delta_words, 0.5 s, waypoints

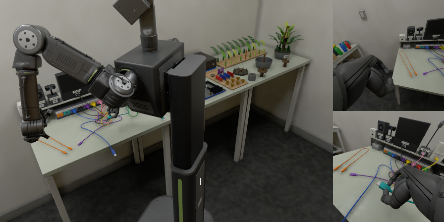R -347 825 1242, -33 88 -33, -70 0 71, 5, tips 16 26 91, 15 50 92, 5 37 53, -9 36 47, -18 35 43. L -545 674 887, 19 87 46, 93 -1 -36, 4, tips 15 -27 91, 15 -51 92, 6 -36 62, -8 -34 56, -18 -33 50. Base. Camera 935, -3 54 84, 100 5 0

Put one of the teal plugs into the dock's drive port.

R left 33 up 10 near 11 cw 11 close 5t501518488i504483489m500501499r500500500l500501499 L right 0 open 1t500500500i500500500m500500500r500500500l500500500 B500500500
